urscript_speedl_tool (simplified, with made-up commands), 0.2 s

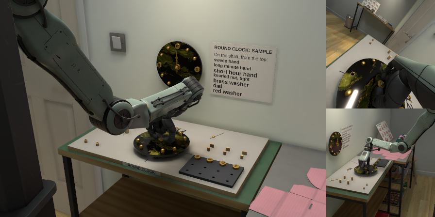R -20 623 1204, 0 100 0, -77 0 63, 14, tips 22 33 129, 23 80 131, 8 53 90, -13 48 79. Base. Camera 1517, -1 38 93, 100 2 0

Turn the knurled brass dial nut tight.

speedl(in_tool([0.000, 0.000, 0.000, 0.00, 0.00, 0.00]), a=5)
rq_move(237)
set_thumb([0.000, 0.026, 0.000])
set_index([0.009, -0.021, 0.000])
set_middle([0.000, 0.000, 0.000])
set_ring([0.000, 0.000, 0.000])
set_base([0.000, 0.000, 0.00])
